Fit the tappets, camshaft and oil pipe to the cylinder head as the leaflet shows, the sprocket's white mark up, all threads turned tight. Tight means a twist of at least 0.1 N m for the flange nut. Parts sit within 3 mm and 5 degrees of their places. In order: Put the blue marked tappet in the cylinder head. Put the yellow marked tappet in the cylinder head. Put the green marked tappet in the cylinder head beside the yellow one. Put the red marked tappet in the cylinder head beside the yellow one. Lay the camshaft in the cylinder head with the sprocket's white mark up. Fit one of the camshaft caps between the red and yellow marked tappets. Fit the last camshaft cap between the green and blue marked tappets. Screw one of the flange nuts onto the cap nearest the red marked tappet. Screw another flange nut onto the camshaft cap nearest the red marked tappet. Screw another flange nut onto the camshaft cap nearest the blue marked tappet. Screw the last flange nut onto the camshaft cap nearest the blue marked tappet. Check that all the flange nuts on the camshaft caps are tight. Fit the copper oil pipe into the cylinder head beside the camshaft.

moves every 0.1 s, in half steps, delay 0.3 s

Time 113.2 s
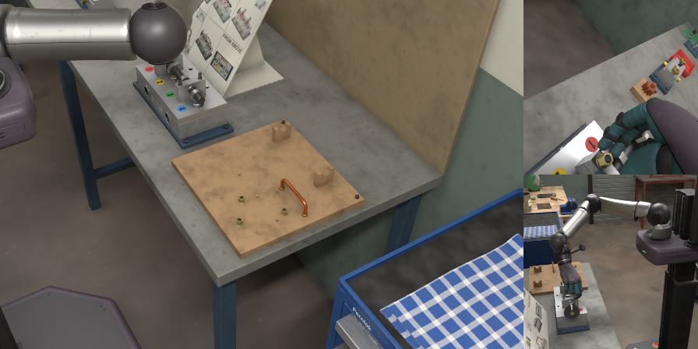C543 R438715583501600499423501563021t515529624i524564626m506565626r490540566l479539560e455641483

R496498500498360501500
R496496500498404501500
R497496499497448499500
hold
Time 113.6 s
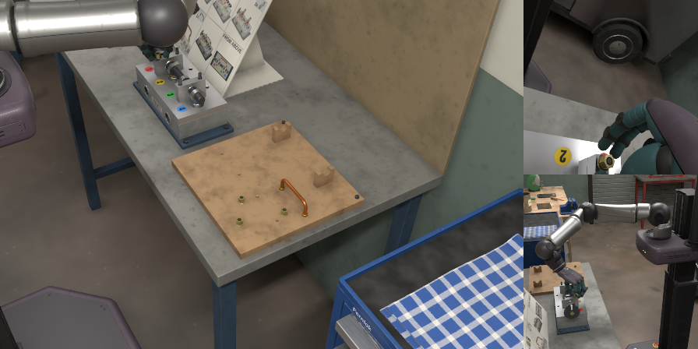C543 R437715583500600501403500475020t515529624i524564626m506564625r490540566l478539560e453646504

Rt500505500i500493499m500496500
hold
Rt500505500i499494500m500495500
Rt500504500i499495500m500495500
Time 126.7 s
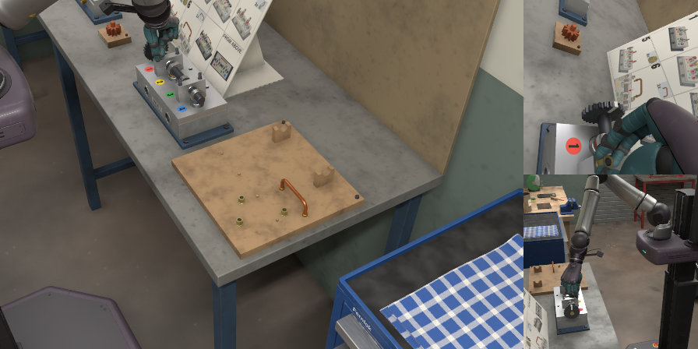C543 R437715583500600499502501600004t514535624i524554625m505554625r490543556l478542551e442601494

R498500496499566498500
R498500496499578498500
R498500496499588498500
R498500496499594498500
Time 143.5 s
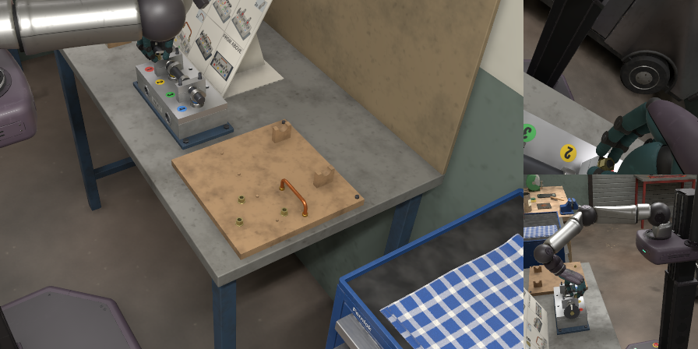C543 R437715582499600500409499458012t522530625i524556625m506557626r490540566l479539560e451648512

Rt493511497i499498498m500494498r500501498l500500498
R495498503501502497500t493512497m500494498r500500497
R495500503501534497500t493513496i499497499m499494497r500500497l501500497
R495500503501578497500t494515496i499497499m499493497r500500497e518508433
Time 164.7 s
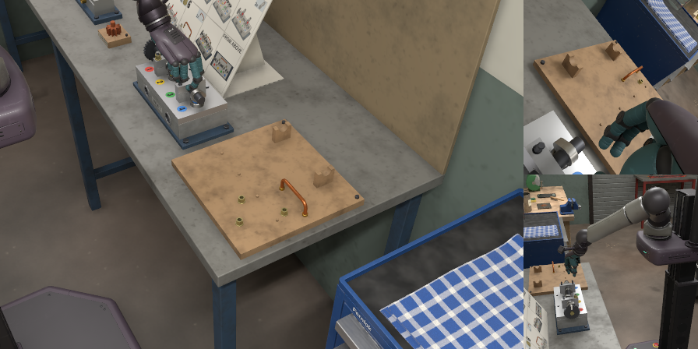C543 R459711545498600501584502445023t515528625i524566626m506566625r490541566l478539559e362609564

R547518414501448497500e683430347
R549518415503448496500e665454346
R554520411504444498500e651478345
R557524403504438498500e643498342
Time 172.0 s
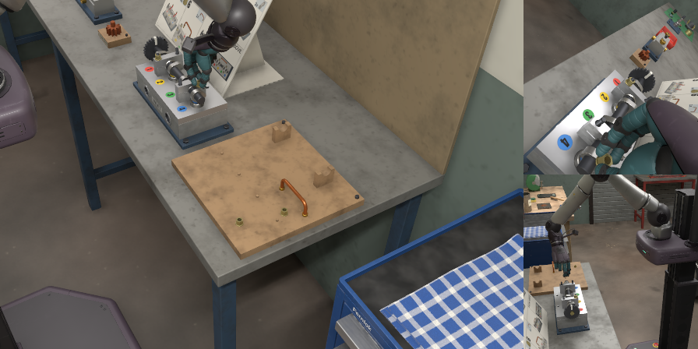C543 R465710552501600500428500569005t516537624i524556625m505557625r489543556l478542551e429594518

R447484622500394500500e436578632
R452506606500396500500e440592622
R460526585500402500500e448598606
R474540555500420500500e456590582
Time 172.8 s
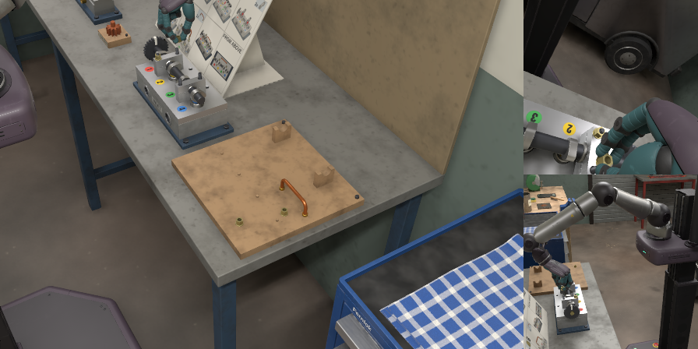C543 R449706589500600500405500469005t515537624i524556625m505557625r489543556l478542551e414613552

hold
hold
hold
hold
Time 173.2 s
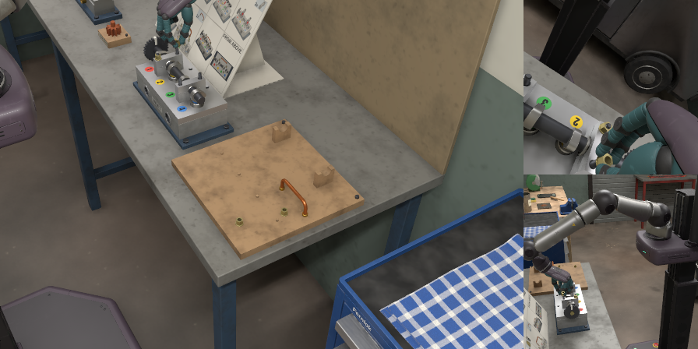C543 R449710590500600500411500455005t515537624i524556625m505557625r489543556l478542551e412619556

hold
R499498494
hold
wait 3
R500504496
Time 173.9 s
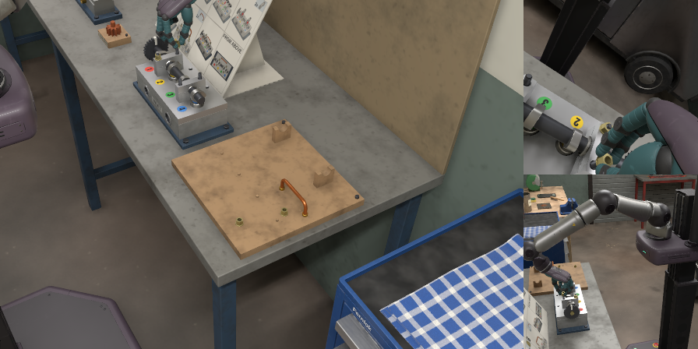C543 R448710590500600500411500454005t515537624i524556625m505557625r489543556l478542551e412618556

R500508496
R500514496
R498516496e498518510
R498516496e491520513
R496514496e489518514
R498510496t499509497
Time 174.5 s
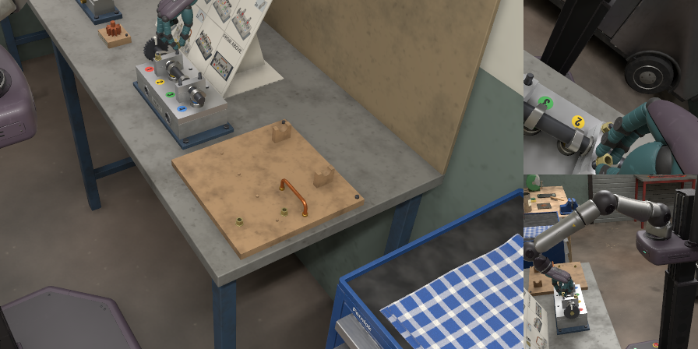C543 R449712590500600500411500454005t515537624i524556625m505557625r489543556l478542551e412619556

hold
R498502496
hold
hold
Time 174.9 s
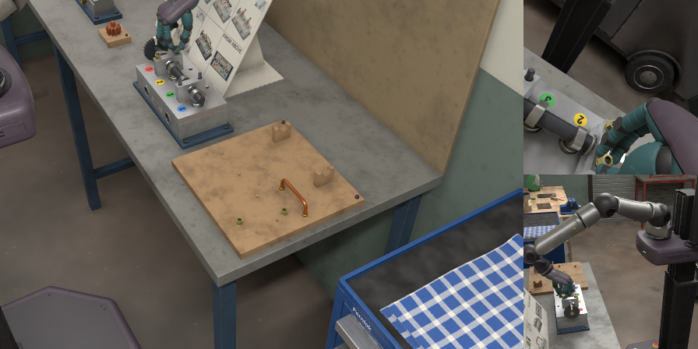C543 R448714590500600500411500454005t515537624i524556625m505557625r489543556l478542551e411621557

R498500496500546500500t501515495i499494498m500493497l500500501
R498500496500592500500t501517494i498493497
R498498496500630500500t502517494
R498498496502646499500m500492496l501500500
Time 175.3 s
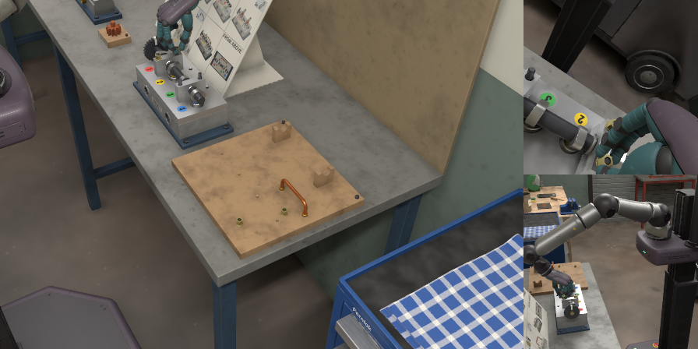C543 R448714590500600500411500454005t514536624i524555625m505557625r489543556l478542551e410621558

R499498498502654499500
R499498498503656501500
R499498498501656502500
R499498498501656502500
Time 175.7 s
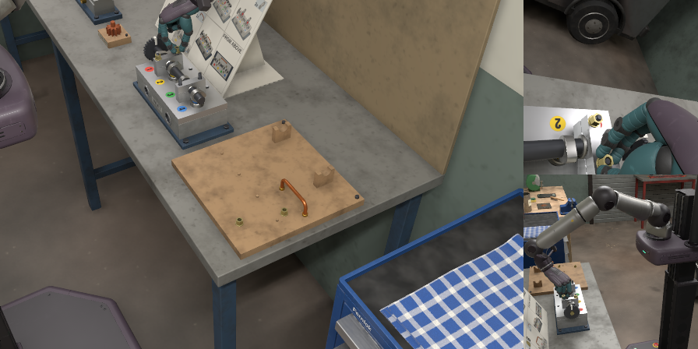C543 R448715590501600500401501516004t513536624i523555625m505557625r489543556l478542551e413615554

R500498500500656500500
R500498500500656500500
R500498500500656500500
R502498499500656500500
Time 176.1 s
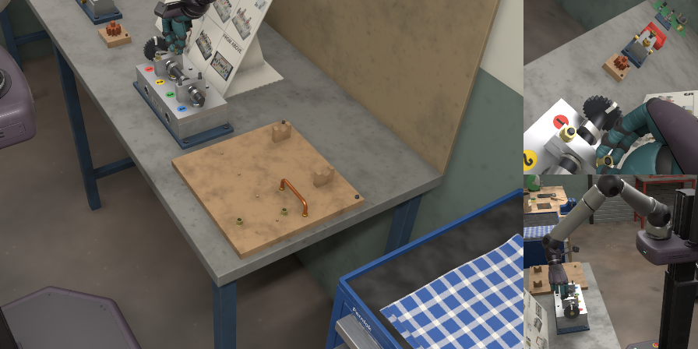C543 R448715590500600500445500584004t514536624i524555625m505557624r489543556l478542551e409602548

R501498497499656498500i499494498m500494497
R500498496499656498500
R500498496499654498500
R500498496500654500500
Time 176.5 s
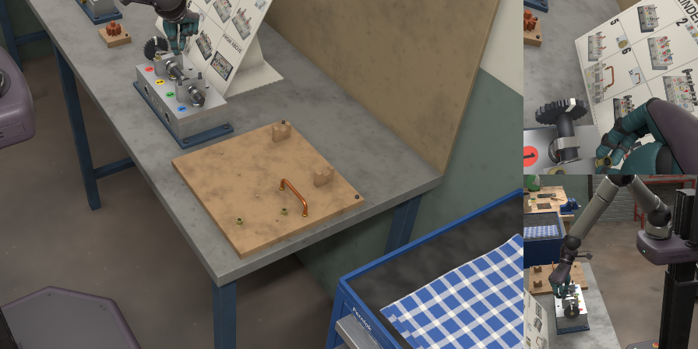C543 R448715590500600500524500597005t514535625i523554625m505556624r489543556l478542551e399592546

R500498496500654500500e373546559
R500498496500656500500
R501498497499656498500
R501498497499656498500e473572549
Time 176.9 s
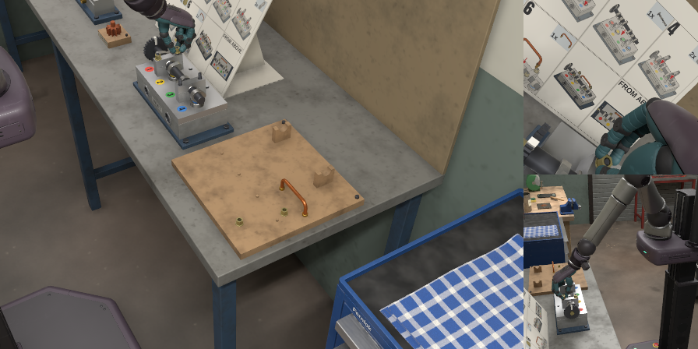C543 R448715590500600500587500549004t514535624i524554625m506556624r489543556l478542551e381591551

R499498498499656498500
R499498498499656498500
R501498497500656500500
R501498497498654501500
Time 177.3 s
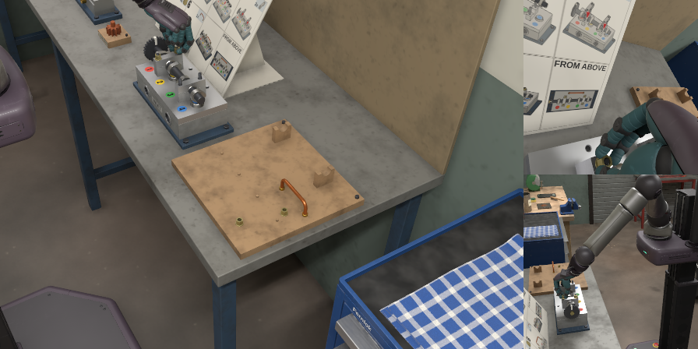C543 R448715590500600501595500469004t514535624i524554625m506556624r489543556l478542551e369600559

R500498496498654501500
R500498496498646501500t502514495i499496498m500496498
R500498496498612501500t501505499i500499500m500498500
R500498496499572503500t500499500i500501500m500501500
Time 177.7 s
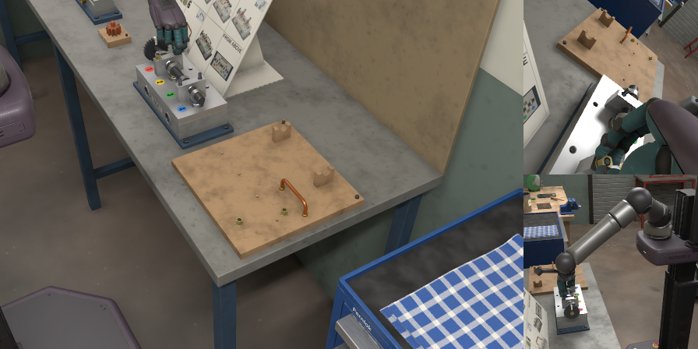C543 R448715590501600501542501409004t514536624i524554625m506556624r489543556l478542551e375612565

Rt500497500i500503500m500504500
Rt500496500i500505500m500506500
Rt501496499i501509500m500506500r500499502l501498502
Ri500507501m500504501r500498506l500499503
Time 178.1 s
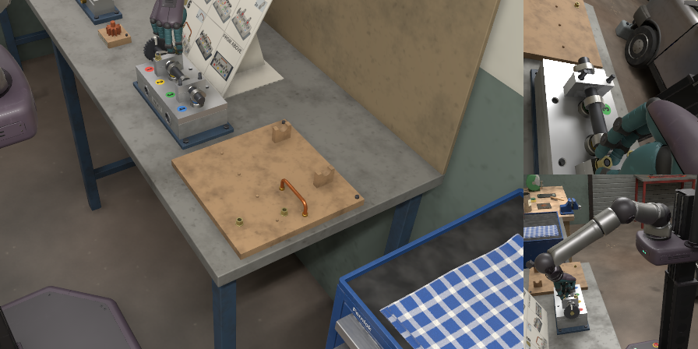C543 R448715590500600500487500401006t514534625i524554625m506556624r489543556l478542551e389622567

Rt501499500r500500505l501498505
Ri499501500m501501501r500500502l500499504
Rr500500502
Rr500500502l500500502
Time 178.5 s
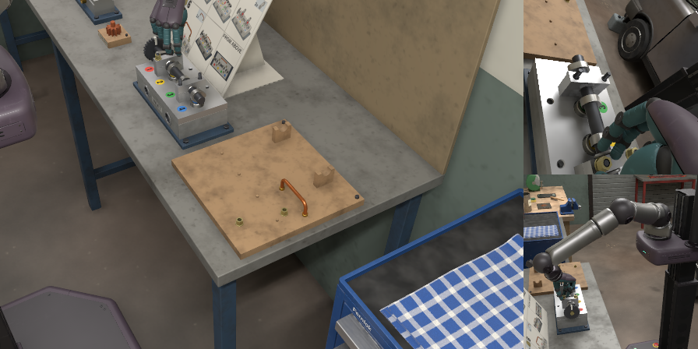C543 R448715590500600500481500402020t514529624i525563625m506563625r490541560l478541554e391623566

R499498498502476499500
R499498498502432499500r500500502l501500502
R499498498502388499500
R498498496499360498500
R498496496499346498500r500499501l500500501
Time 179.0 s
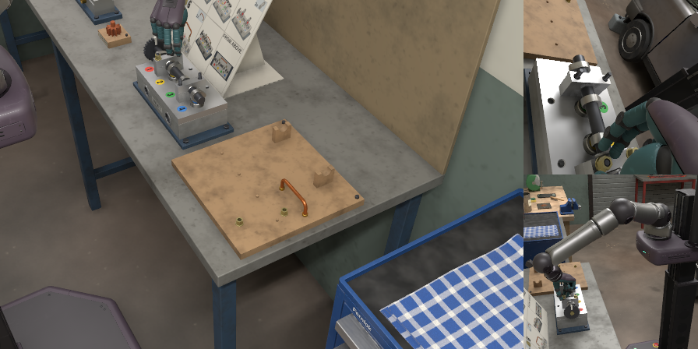C543 R448715590500600500482500402020t515529625i524564625m507564625r490541563l478540557e390623566

R498496496499342498500
R499496498499340498500
R496498497499340498500r500500501
R495498498499340498500
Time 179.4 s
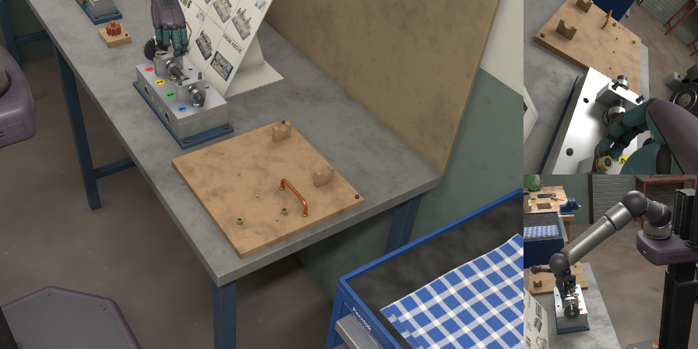C543 R448715590500600501544501410020t515529625i524564625m507564625r490541565l479539559e377614566

R495500498499340498500
R495498498499340498500
R494498496500340500500e596440446
R494498496503342501500
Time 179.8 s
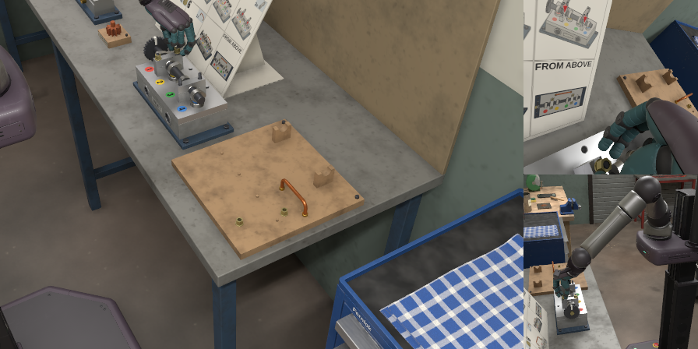C543 R449715590500600500596500472020t515529625i524564625m507564625r490541566l478539560e368601560

R494498496503344501500
R493498499503344501500e654480428
R495496498503344501500
R496496497503342501500e611528467
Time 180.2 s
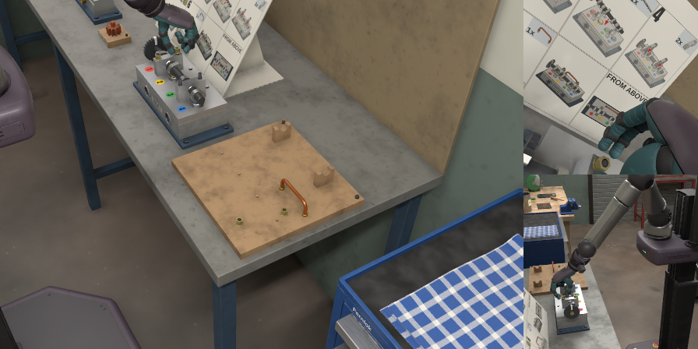C543 R449715590500600499585500552020t515529625i524564625m507564625r490541566l478539560e380592552

R496496493501342502500
R496500488499340503500
R500500487497342504500
R502500486496342502500t500502499
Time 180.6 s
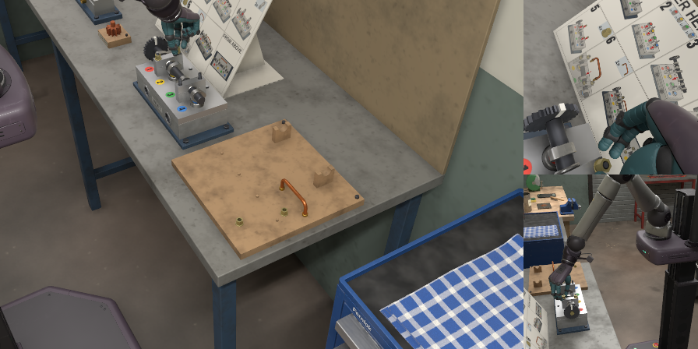C543 R448715591502600500530500595020t515529625i524564625m507564625r490541566l478539560e400590543

R503500487496342502500
R504500489498342501500
R503500492498342501500
R503498492498342501500
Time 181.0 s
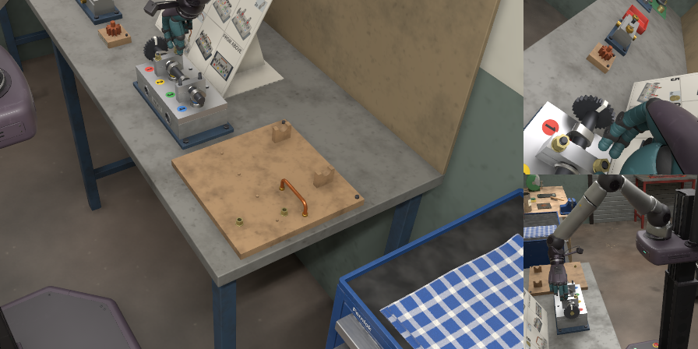C543 R448715591501600501450500586021t515528625i524564625m507564625r490541566l478539560e411600545

R502498495498342501500
R500498496498364501500
R501498497498408501500
hold
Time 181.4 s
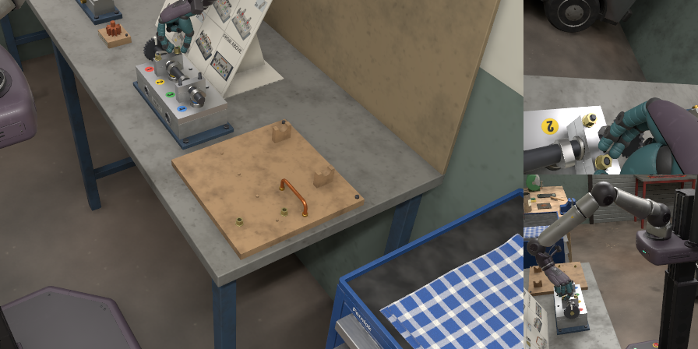C543 R448715590501600501401501510019t515530624i524564625m507564625r490541566l478539560e415613551

hold
Rt500503501i500496501m500495500
R498498496500498500500
Rt500504500i500494500m500494500
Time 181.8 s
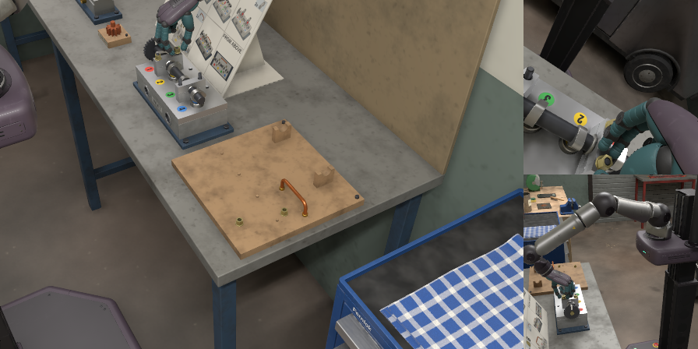C543 R448715590500600501412500453019t515530624i524564625m507564625r490541566l478539560e412621557

Rt500506500i500493500m500494500
Ri500493500m500494500
Rt500500499i500493499m500500499
Rt500507498i499496498m499496498r500500499l501500499
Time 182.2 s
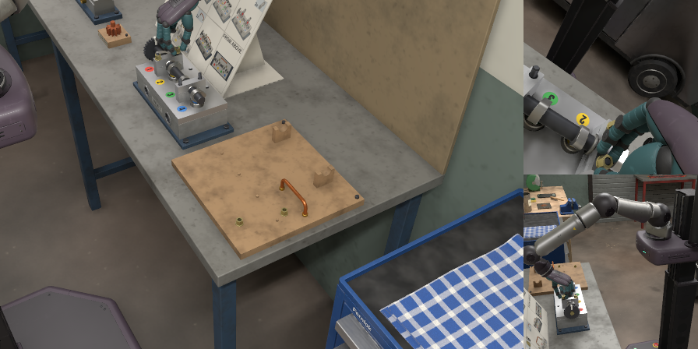C543 R448715590500600500413500451011t515533625i524559626m507559626r490541566l478539560e411621557

Rt501514495i498495497m499493496r500500497l501500498
Rl501500497
R499498498r500500497
R499498498500520500500i499494498r500500497l501500497
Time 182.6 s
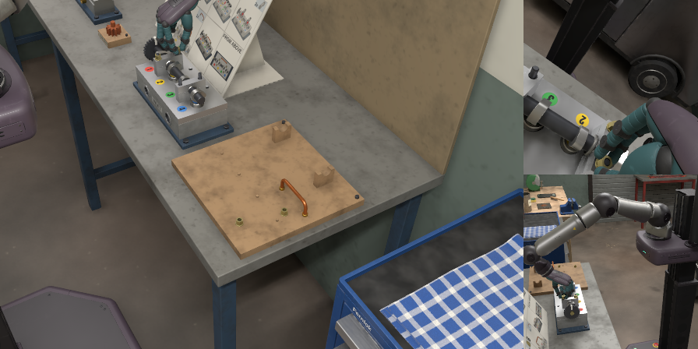C543 R448715590500600500413500451006t515534625i525554626m506557626r490541566l478539560e411621557

R498498496500564500500r500500497
R498498496500608500500r500500497l500500498
R498498496500638500500i498495498r500501497l500500498
R499498498500650500500t501513496i498495498m500493497l500500498
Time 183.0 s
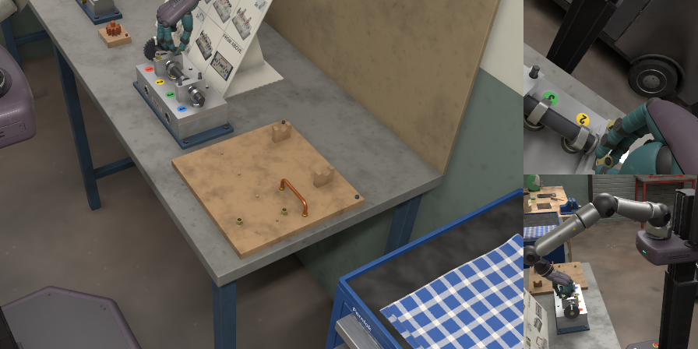C543 R448715590500600500412500452004t515536624i524554625m506556625r490540562l479540556e412621557

R499498498500654500500t501514495i498494497r500501497l500501498
R499498498500656500500t502516494i498493497m500492496l500501498
R499498498500658500500t502517494r500501498
R501498497500658500500l500501499
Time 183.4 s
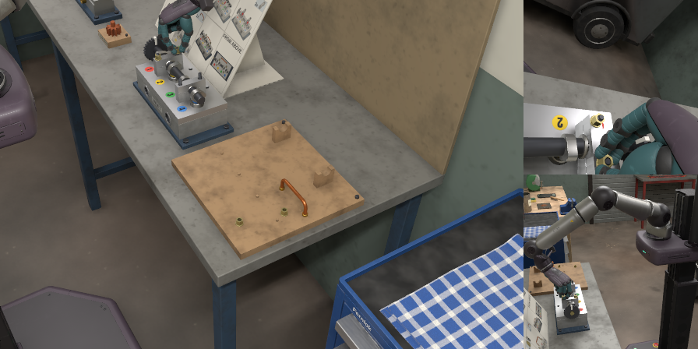C543 R448715590500600500401500511004t515536624i524554625m506556625r490541559l479540553e414614552

R501498497502658499500m499492496r500501499
R501498497502656499500
R501496497500656500500
R501496497500656500500
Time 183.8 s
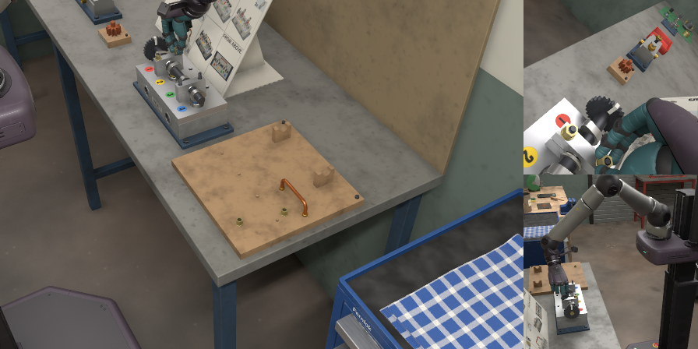C543 R448715590500600500433500574004t516535624i524554625m507556625r490542556l478541551e410601547

R501498497500654500500
R500498496498652501500e368496550
R500498496498652501500
R500498496500654500500
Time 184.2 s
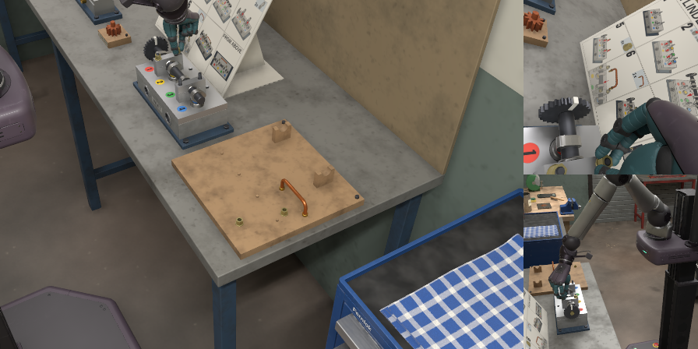C543 R448715590500600501519499598004t516535624i524553625m506555625r490542556l478541551e400591544

R500498496499656498500
R500498496501656497500
R498498496499656498500
R498498496499656498500
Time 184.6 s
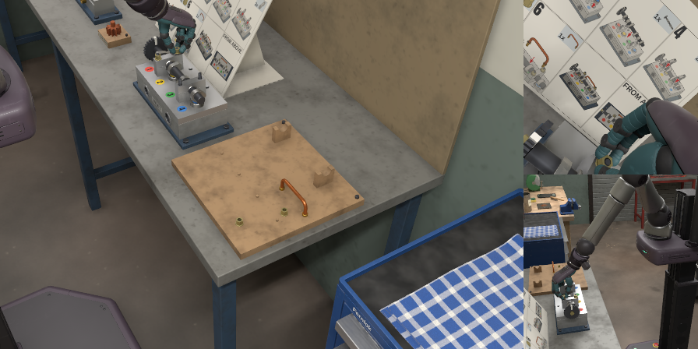C543 R448715590499600500584501554004t516535624i524553625m506555625r490542556l478541551e380591552

R498498496500656500500
R498498496500656500500e543588546
R499498498500656500500
R499498498498656501500
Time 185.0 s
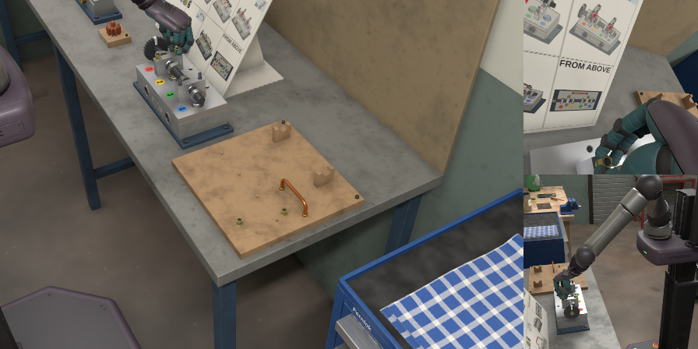C543 R448715590500600501597500474004t516535624i524553625m506555625r490542556l478541551e367601560

R499498498498656501500
R499498498498640501500t500511497i499496499m500496498
R501498497498602501500t500502500i500499500m500499500
R501498497498560501500t500498500i500502500m500502500
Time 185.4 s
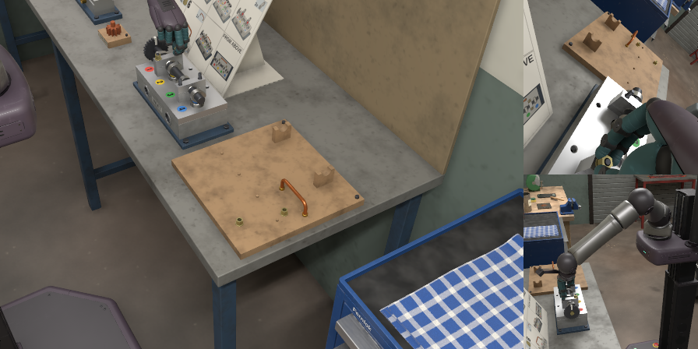C543 R448715590500600501546501411004t516535624i524553625m506555625r490542556l478541551e375614566

Rt501496500i500504500m500504500
Rt501494500i501509500m500508500r500499501l500499501
Rt500495499i500510499m500507500r500497503l501498503
Rt499499500i499507500r500498506l501498505
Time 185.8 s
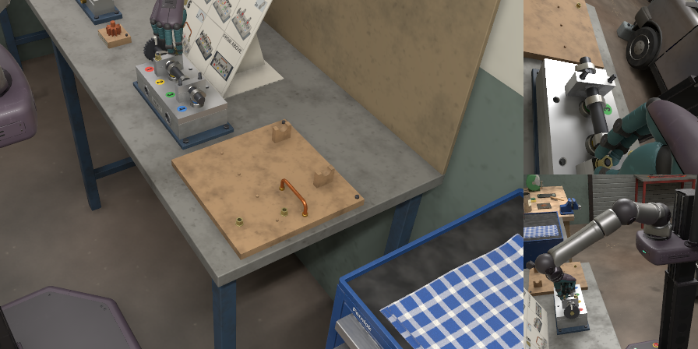C543 R448715590500600500485500401007t515533625i524554625m506556625r490542556l478541551e388623567

R501498497t499501500i499502500
Rr500500503
R499498498502482499500r500500502l500500502
R499498498502440499500r500500502
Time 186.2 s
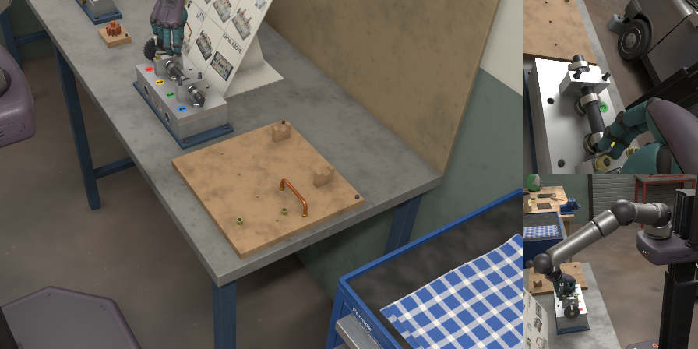C543 R448715590500600499481499402020t516528624i524563625m506563625r490540558l478540553e390624567

R498498496502398499500r500500502l500500502
R498498496500366500500r500500502
R498496496500350500500r500500502l500500502
R499496498497344499500
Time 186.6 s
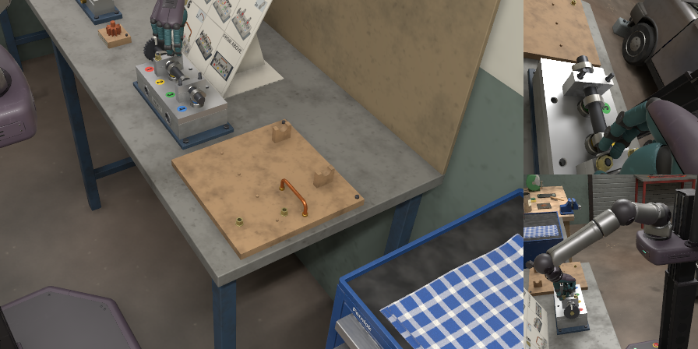C543 R448715590500600500485500401020t515529625i524564625m506564625r490540563l479539557e388623567

R499496498497342499500
R496498497499342498500
R496498497499342498500
R495498498500340500500
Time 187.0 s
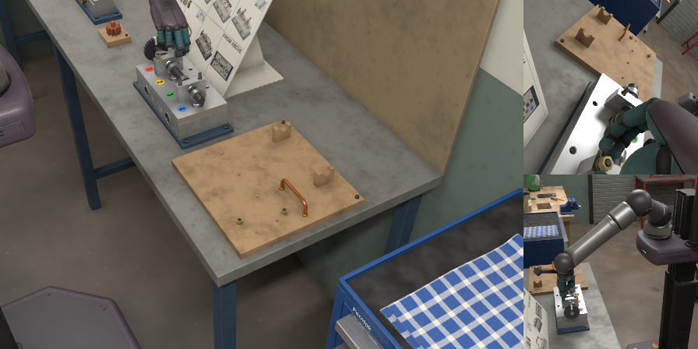C543 R449715590500600501557501418020t515529625i524564625m506564625r490540566l478539559e373612566

R495498498500340500500
R494498496500342500500
R494498496502344499500e629440431
R495496498504350498500
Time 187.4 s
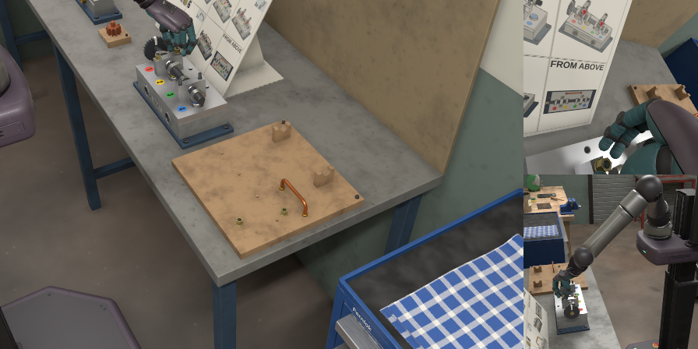C543 R449715590500600500597500476020t515529625i524564625m506564625r490540566l478539560e368600559

R493496499504354500500e659468416
R496494500503358501500e638490431
R496494497503360501500
R496496496501358502500
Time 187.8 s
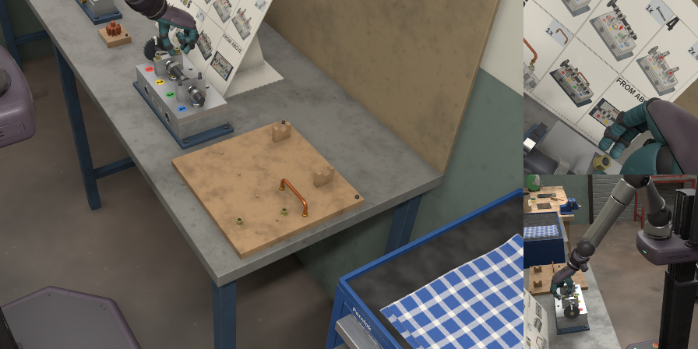C543 R449715590500600498578501563020t515529625i524564625m506564625r490540566l478539560e384590550

R496500491499354503500e574550501
R499500489499348503500e559568524
R500500487496344502500
R501500488496342502500
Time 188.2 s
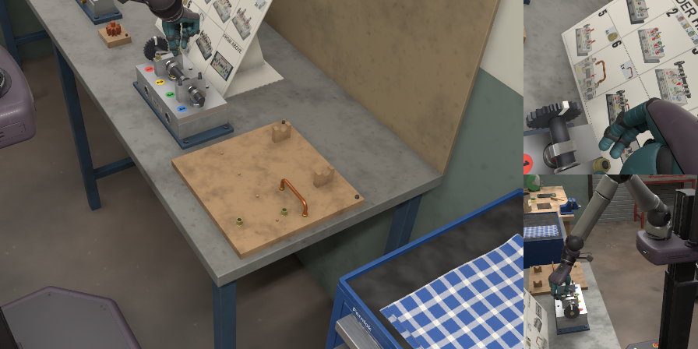C543 R448715591502600500515499599020t515529625i524564625m506564625r490540566l478539560e403590542

R501500488496342502500
R502500490498344501500
R502498490498344501500
R501498493498344501500
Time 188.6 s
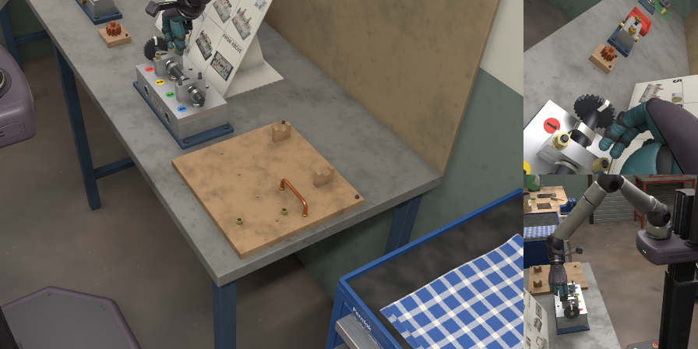C543 R448715591501600501439500579020t515529625i524564625m506564625r490540566l478539560e411600546

R502498495498346501500
R503498496498378501500
R501498497498422501500
hold
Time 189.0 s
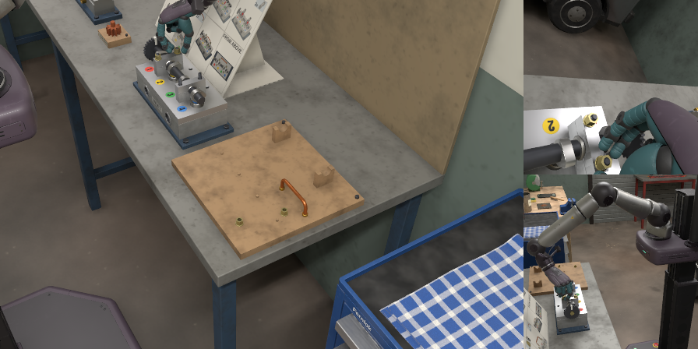C543 R448715590501600501400501509020t515529625i524564625m506564625r490540566l478539560e414613552

Rt500503499i500499500m500498500
Rt500506499i500497500m500496500
Rt500505500m500496500
Ri500496500m500495500
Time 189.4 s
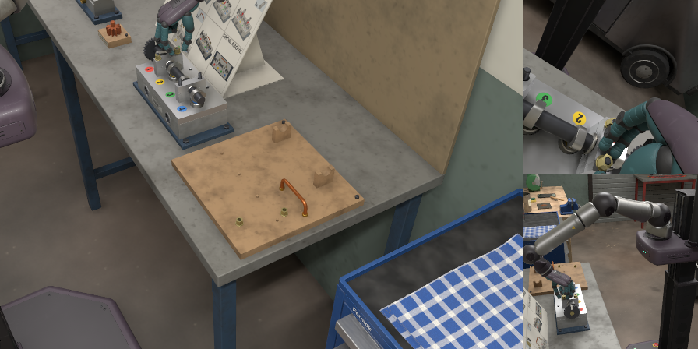C543 R448715590500600500410500457020t515529625i524564625m506564625r490540566l478539560e412621556

Rt500503500i500496500m500496500
Rt499500500i500496500m500495500
Rt500499500i500496500m501500500
Ri500496500m500501500
